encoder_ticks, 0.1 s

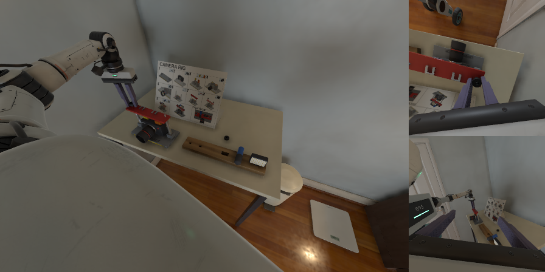R joints 32 40 1 101 -54 85 -29, 434 -166 1195, 2 100 -7, 94 -4 -34, 128. L joints 44 84 -35 63 -99 95 -167, 362 685 966, 0 1 -100, -59 81 1, 26. Torso joints 394. Base. Head 38 48. Camera 132 48 1362, 53 41 -74, 62 -79 0
2412,2508,2058,3194,1437,3021,1720,128,2547,2999,1648,2770,926,3133,149,26,394,0,0,2048,2481,2593

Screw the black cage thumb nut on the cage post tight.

2413,2508,2057,3193,1437,3021,1721,128,2547,2998,1647,2768,924,3133,148,43,394,0,0,2048,2481,2593
